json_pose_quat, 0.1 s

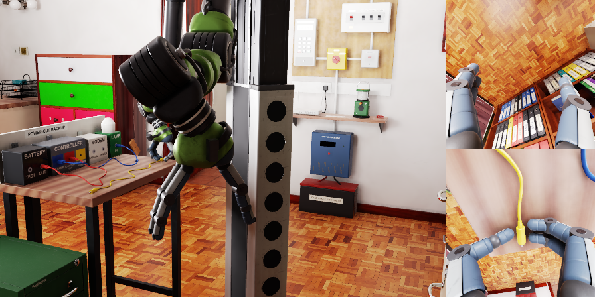R 47 -558 799, 2 -3 -100, 60 -80 3, 20, tips 0 -18 128, 12 18 130, -12 19 130. L 316 716 1006, 0 0 -100, -100 0 0, 126, tips 0 75 145, 12 -74 147, -12 -74 147. Base. Camera 550 1373 1261, -37 -91 -20, -93 37 1
{"right": {"position": [0.047, -0.558, 0.799], "rotation": [0.016, 0.949, 0.316, 0.003], "gripper": 0.020, "thumb": [0.000, -0.018, 0.128], "index": [0.012, 0.018, 0.130], "middle": [-0.012, 0.019, 0.130]}, "left": {"position": [0.316, 0.716, 1.006], "rotation": [0.002, 0.707, -0.707, 0.000], "gripper": 0.126, "thumb": [0.000, 0.075, 0.145], "index": [0.012, -0.074, 0.147], "middle": [-0.012, -0.074, 0.147]}, "base": [0.000, 0.000, 0.000]}

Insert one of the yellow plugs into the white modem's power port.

{"right": {"position": [0.048, -0.558, 0.796], "rotation": [0.019, 0.948, 0.317, 0.004], "gripper": 0.017, "thumb": [0.000, -0.016, 0.130], "index": [0.012, 0.013, 0.130], "middle": [-0.012, 0.015, 0.130]}, "left": {"position": [0.316, 0.716, 1.007]}, "base": [0.000, 0.000, 0.001]}
